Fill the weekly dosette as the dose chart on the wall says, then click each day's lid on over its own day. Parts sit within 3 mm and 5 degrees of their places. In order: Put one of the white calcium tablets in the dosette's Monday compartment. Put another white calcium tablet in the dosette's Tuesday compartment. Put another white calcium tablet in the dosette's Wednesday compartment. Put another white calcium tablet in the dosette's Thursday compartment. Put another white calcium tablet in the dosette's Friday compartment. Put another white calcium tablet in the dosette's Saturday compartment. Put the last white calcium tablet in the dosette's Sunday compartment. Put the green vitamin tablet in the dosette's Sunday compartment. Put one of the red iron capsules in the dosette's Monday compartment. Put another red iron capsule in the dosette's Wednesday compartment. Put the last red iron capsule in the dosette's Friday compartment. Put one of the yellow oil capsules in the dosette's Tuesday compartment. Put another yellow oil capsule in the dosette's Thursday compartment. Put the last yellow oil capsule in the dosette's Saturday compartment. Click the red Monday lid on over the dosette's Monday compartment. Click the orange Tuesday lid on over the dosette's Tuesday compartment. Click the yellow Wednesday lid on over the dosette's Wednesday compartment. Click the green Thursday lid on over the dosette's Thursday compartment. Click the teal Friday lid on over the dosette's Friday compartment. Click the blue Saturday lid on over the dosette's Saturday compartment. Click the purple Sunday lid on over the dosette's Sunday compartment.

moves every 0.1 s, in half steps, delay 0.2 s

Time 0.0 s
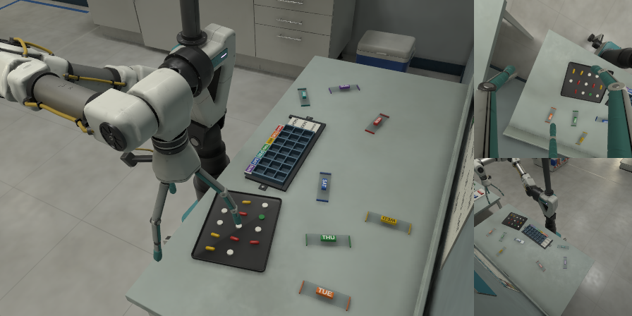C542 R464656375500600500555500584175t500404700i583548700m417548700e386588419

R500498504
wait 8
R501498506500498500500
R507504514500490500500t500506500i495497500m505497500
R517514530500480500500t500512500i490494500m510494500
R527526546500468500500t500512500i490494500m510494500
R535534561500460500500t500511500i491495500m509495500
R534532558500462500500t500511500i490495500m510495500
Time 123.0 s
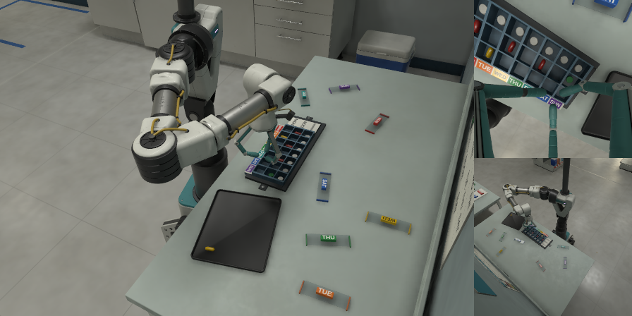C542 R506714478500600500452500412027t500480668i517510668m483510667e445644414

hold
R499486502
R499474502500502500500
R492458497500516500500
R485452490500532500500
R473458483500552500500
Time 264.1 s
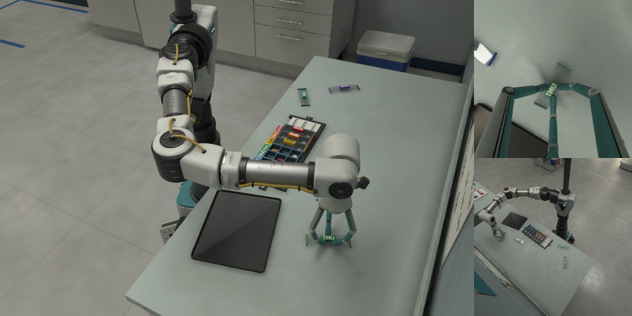C542 R544718405500600500489500401019t500484700i514508700m487508700e455645416

Ri495497500
Ri495497500
Ri494496499
Rt500503499i497497498m503498499
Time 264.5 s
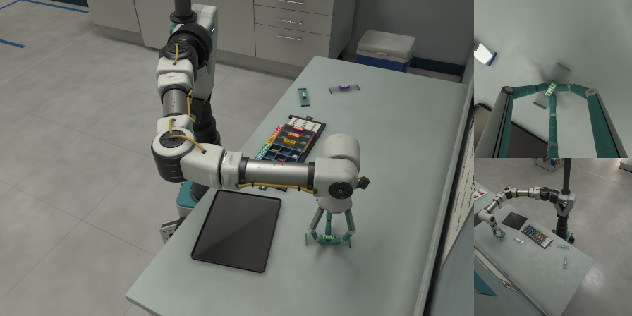C542 R544718405500600500489500401018t500482700i510507700m487507700e455645416

R499496502500498500500t500507498i495496497m507497498
R499488502t500506498i495496497m506497498
R498474506
R494460525500504500500i495495498m502497499
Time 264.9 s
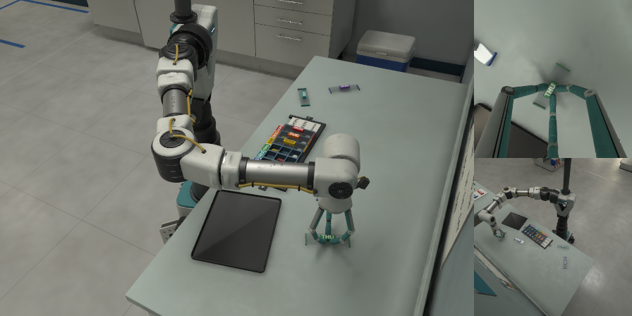C542 R544718405500600500490500401014t500482700i508506700m489506699e455645416

R487446549500508500500
R480438580500512500500
R472432606500514500500
R469436623500516500500i496494498
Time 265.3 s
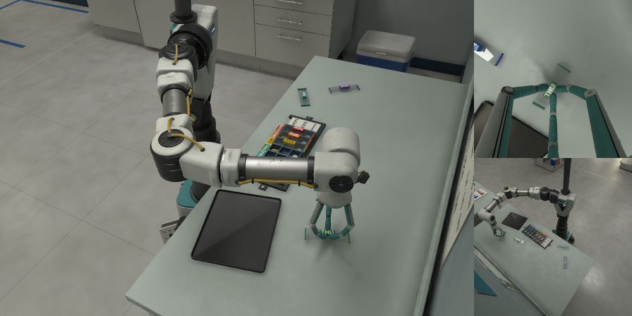C542 R543712408500600500488500401012t500483699i507506699m491506699e454644416

R466442630500516500500
R465460632500518500500
R465476632502518501500
R465490632502518501500
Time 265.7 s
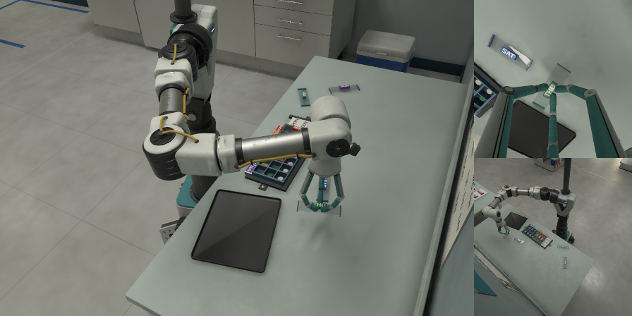C542 R540704424500600499481499402012t500483699i507506699m490506699e451643416

R466496633502518501500
R466498633502516501500e516496501
R466498633502516501500i497494498m501498499
R466498633502516501500
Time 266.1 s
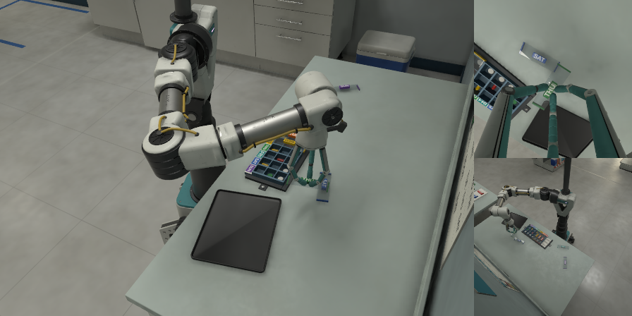C542 R534701446500600499470499404012t500482699i507506699m490506699e453643416

R466498633500518500500
R465498632500518500500
R466498630500518500500
R469498623502516501500
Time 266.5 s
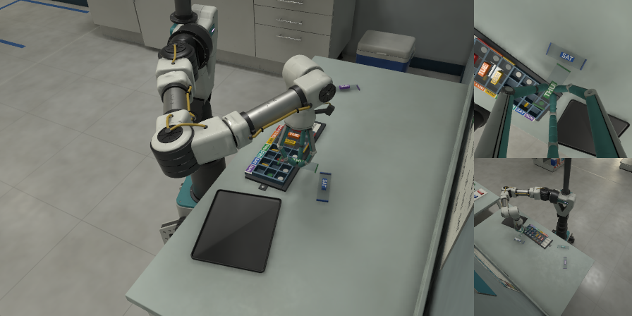C542 R530701464500600499463499407013t500482700i507506699m490506698e457642416

R472498610502516501500
R477502587502514501500
R482506562502512501500
R488514537m500498500e509500501
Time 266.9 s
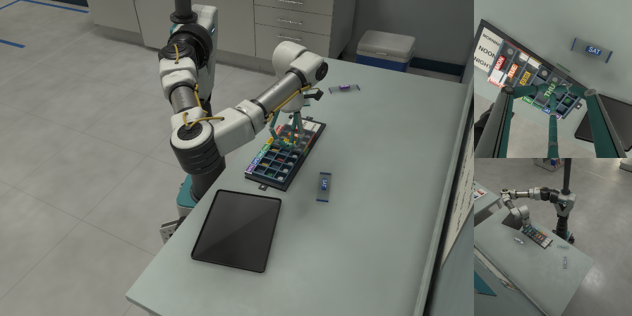C542 R525701483500600499455499411013t500482700i507506699m490506698e468642418

R493518519
hold
hold
hold
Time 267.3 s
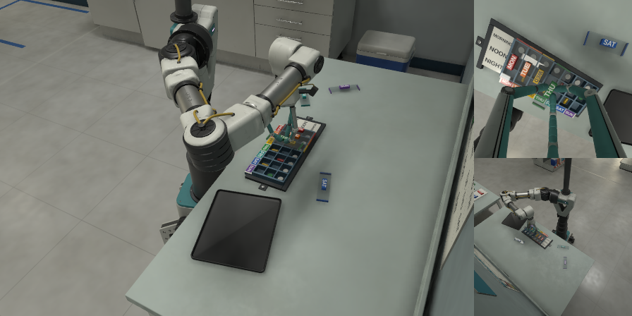C542 R523703491500600500450499413013t500482700i507506699m490506699e473642419

hold
hold
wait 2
R499512502497494493500
R499526502495490490500
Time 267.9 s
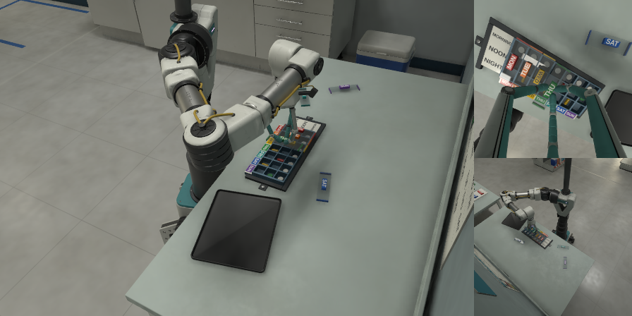C542 R523704491500600500450500413013t500482700i507506699m490506699e473642419

R496534502496490488500
R496534502497492491500
R496528502
R498522503
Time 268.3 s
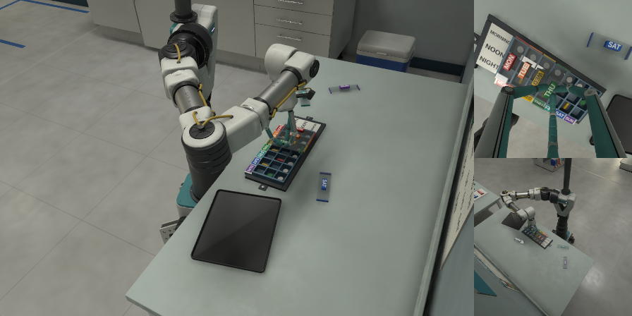C542 R523708491504600498454500411013t500482700i507506699m490506699e472643419

R501512503
R502506501
R503502499
R504502500
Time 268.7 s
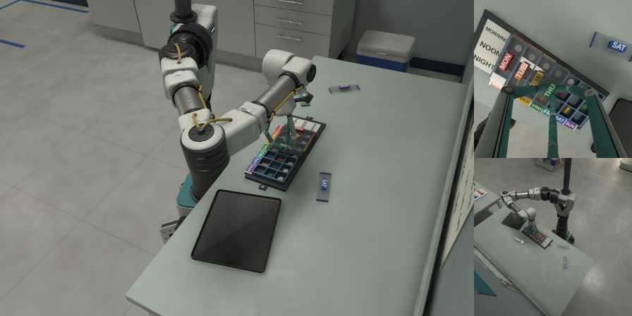C542 R524712491506600498455500411013t500482700i507506699m490506699e471644419

R504502500502500504500
R504506500505500508500
R504508500505500510500
R503510499
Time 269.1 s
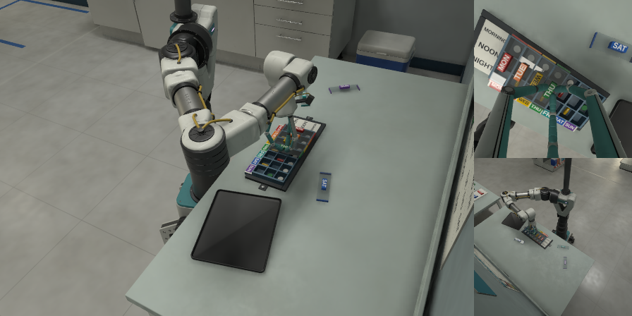C542 R524712490505600498455501411013t500482700i507506699m490506699e471645419

R502514501503500507500
R499518502
R499522502
R499524502
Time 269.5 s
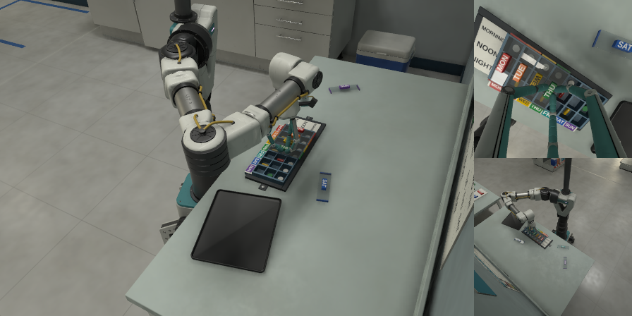C542 R524714490501600501455501411013t500483699i507506699m490506699e472646419

Ri496495499m504498499
hold
hold
R499510502t500502500i498497500m502499500
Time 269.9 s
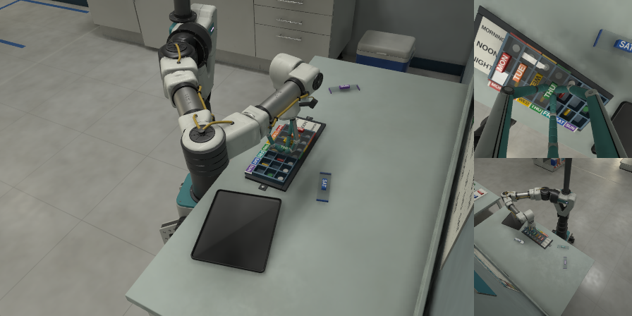C542 R524714491500600501455501411013t500483699i507507698m490506698e472646419

R499498502t500499500i500499500m500499500
R499494502i501500500m499500500
R499490502t500498500i502501500m498501500
R498482503t500498500i503501500m498502500
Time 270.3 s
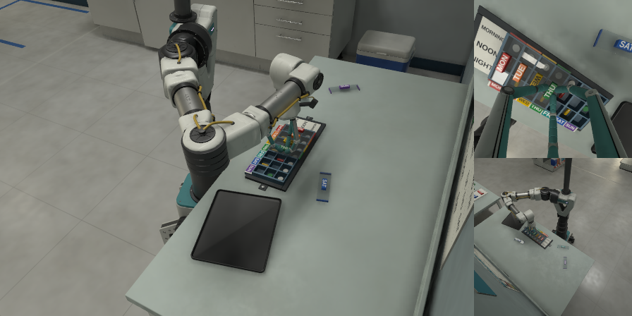C542 R524714490500600501455501411013t500483699i507507698m489506698e472646419

R498470506498502499500t500497500i503501500m497502500
R504458527498510499500i503501500
R513450554498522499500i507503501m496502501
R525454590500534500500t500500501i507503501m496502501e597480534
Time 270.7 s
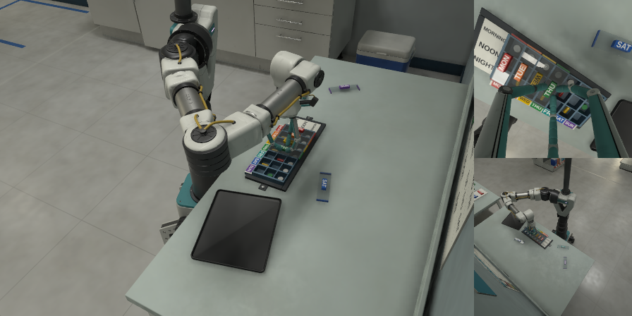C542 R524711491500600501454501411021t500479699i510508698m486509698e473645419

R533464619500544500500i506502501e629480555
R538476636500548500500e644482572
R540488645500550500500e645486584
R540494648500552500500i501500500
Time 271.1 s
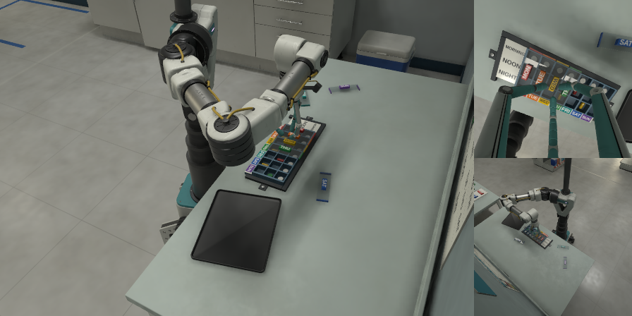C542 R529705506500600500437500422029t500479700i517511699m482511699e492642427

R539498649500552500500m499500500
R539498649501554498500
R542498649501554498500
R540498648501554498500
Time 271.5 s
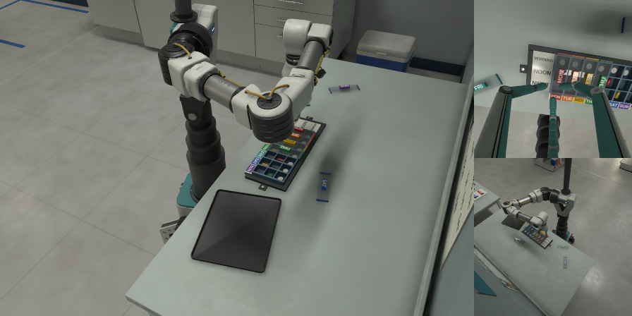C542 R535704526500600500421500439029t500479700i518511699m482511699e509640439

R540498648501552498500
R540498648501552498500
R540498648500552500500
R537498638500550500500
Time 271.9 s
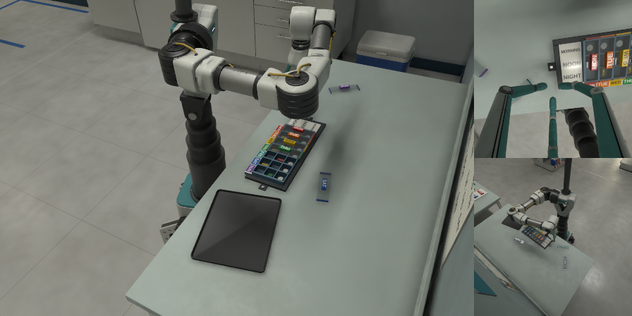C542 R542704548500600500407500464030t500479700i518511699m481511699e527639459

R532500623500546500500
R524512596501540498500
R518524569501532498500
R510530540
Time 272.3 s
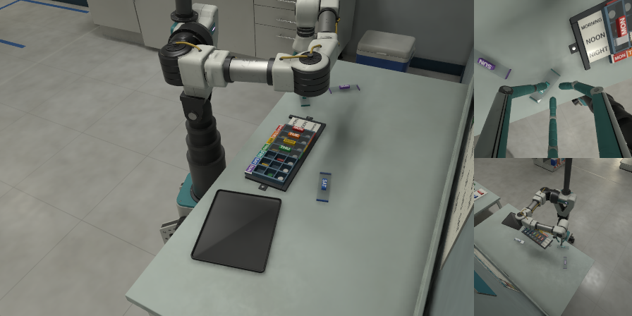C542 R549704571500600499400500492030t500479700i518511699m481511699e539638483

R506528520501510498500
R502520508
hold
hold
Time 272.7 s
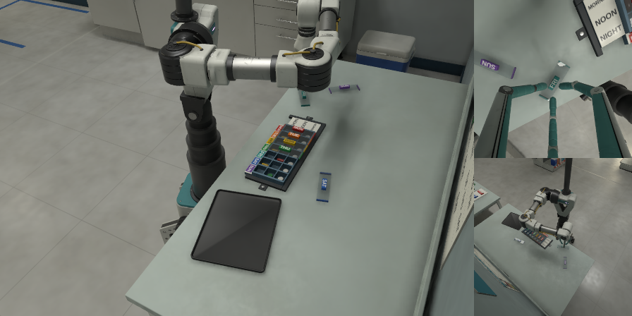C542 R550709575500600500400500501030t500479700i518511699m481511699e540640487

hold
hold
R494510498
R492524495
R492536495
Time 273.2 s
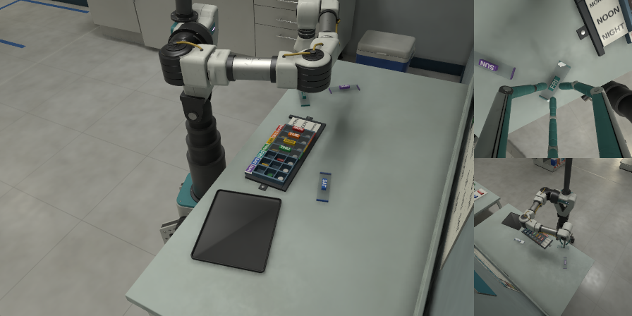C542 R550710575500600500400500501030t500479700i518511699m481511699e540641487

R495542497t500502500i498498500m502499500
R496536500t500504499i496497499m504498499
R497528501t500505499i495497499m505497499
Rt500501500i499500500m501500500
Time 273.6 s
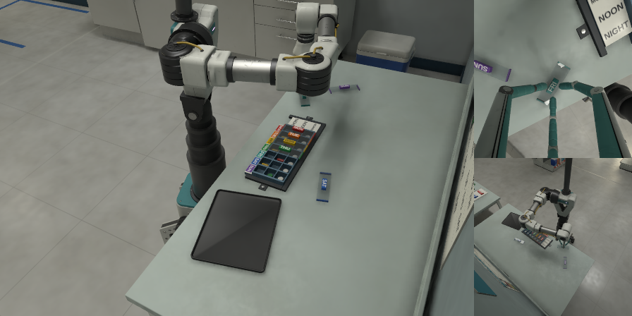C542 R549714574500600500400500501029t500479700i518511699m482510699e540643486

Rt500498501i502501501m499501501
Rm498501501
Rt500502500i499499500m501499500
Rt500506500i496498500m504497500
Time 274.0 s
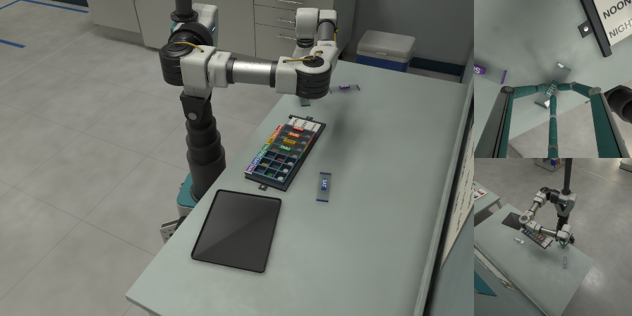C542 R549718574500600500400500501024t500481700i516509699m484509699e540645486

hold
Rt500500499i500499500m504498500
Ri501500500m505497500
Rt500502499i499499499m501499499
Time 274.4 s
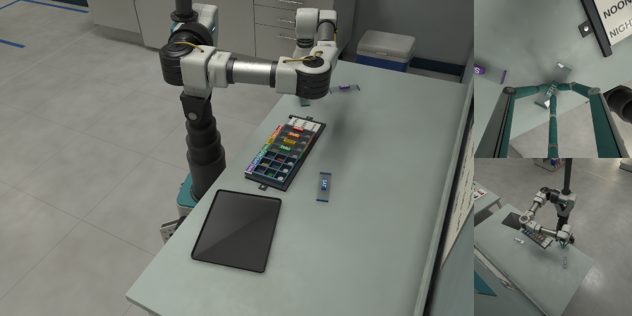C542 R549718574500600500400500501019t500484700i514509700m486508700e540645486

Rt500507499i493496498m505497498
hold
Ri495496499m505496498
R499488502i497497499m504495498
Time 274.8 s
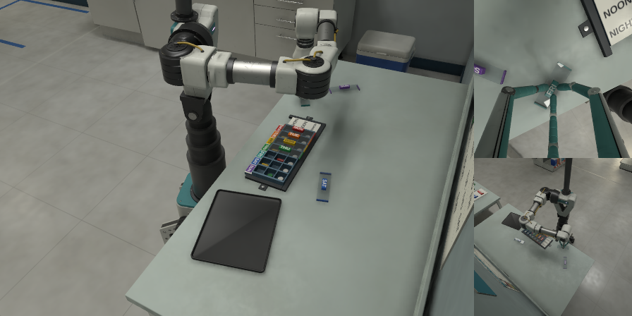C542 R549718574500600500400500501018t500484699i513508699m488508699e540645486

R498476499500498500500
R492460483500492500500
R484448459500484500500i496497498m503497498
R475438429500474500500
